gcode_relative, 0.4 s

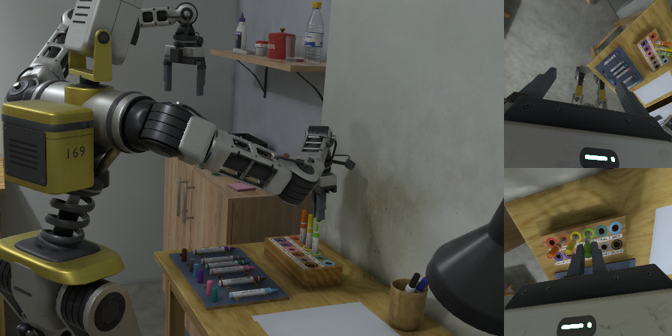R 557 -300 910, 8 -5 -100, -54 -84 0, 14. L 487 129 1200, 0 0 -100, 0 -100 0, 110. Base. Camera -841 -1046 1400, 80 55 -23, 58 -81 6

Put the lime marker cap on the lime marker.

T1 G91 G1 X0.2 Y-0.3 Z-12.9 A0.0 B0.0 C0.0 S0.0
